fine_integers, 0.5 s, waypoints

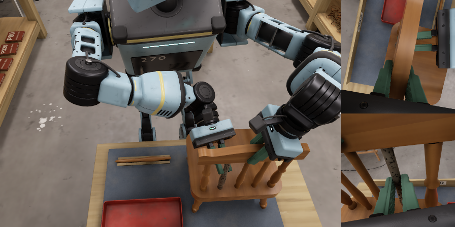R 588 84 282, 93 15 -34, 15 -99 -1, 12. L 601 135 367, -3 -34 -94, -100 10 0, 20. Base. Camera 872 -94 921, -60 8 -79, 15 99 -1
58813,8408,28194,-24941,-1879,-17403,1188,60121,13521,36671,19241,-21169,3406,1979,0,0,0

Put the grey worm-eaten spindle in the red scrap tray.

58860,8430,31012,-24959,-1881,-17397,0,60184,13527,43643,19239,-21171,3434,29,0,-22,-1
